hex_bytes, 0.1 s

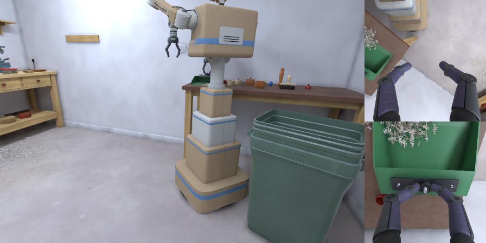R 248 158 1965, -2 100 -3, -95 -1 31, 19, tips 0 -18 145, 0 17 146. L -76 3 1713, 0 100 -1, -90 -1 -43, 60, tips 0 39 146, 0 -38 147. Base. Camera 1116, 1 32 95, 100 -2 0

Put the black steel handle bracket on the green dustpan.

7FF7F981F800800800F72800800800800800800800800800800800800852800800800800800800800800800
